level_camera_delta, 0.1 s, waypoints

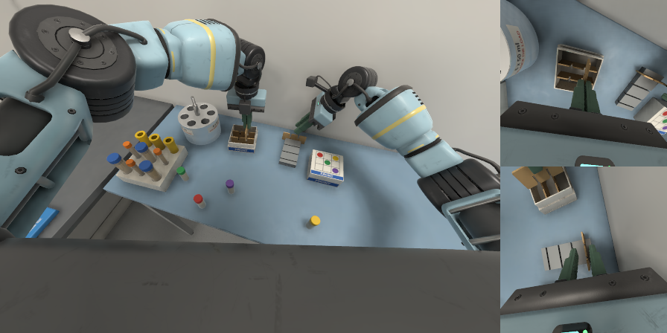R 172 416 437, -48 87 14, 30 1 95, 22. L -10 403 438, 0 100 0, 99 0 -14, 2. Base. Head 1 57. Camera 497, 0 84 55, 100 0 0

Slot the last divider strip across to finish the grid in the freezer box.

R500504500500500500500 L501501499500500500498 B500501500 E502500
